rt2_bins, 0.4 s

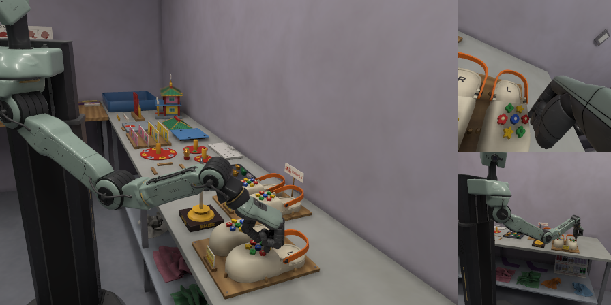R 468 712 107, 2 9 -100, 25 96 9, 0, tips 27 53 96, 23 58 149, 8 52 90, -14 49 80. Base. Camera 1264 453 667, -93 17 -33, 16 99 4

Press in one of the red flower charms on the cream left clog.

0 127 128 124 127 128 128 255 128 128 128 128 128 128 128 128 128 128 128 128 128 128 128
